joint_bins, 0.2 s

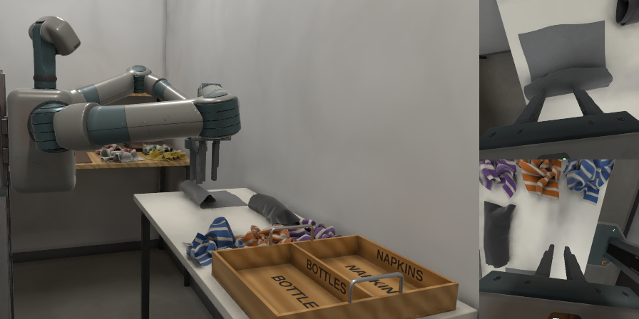R joints 98 38 -85 116 -80 96 -11, 520 -157 158, 0 0 -100, -100 1 0, 26. L joints 115 33 -123 105 106 -67 62, 593 184 79, 1 0 -100, -2 -100 0, 70. Torso joints 604. Base. Camera 32 -1506 445, 40 90 -16, 92 -40 4

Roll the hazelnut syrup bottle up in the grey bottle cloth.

128 128 128 128 128 128 128 52 127 128 128 130 126 129 131 140 128 128 128 128
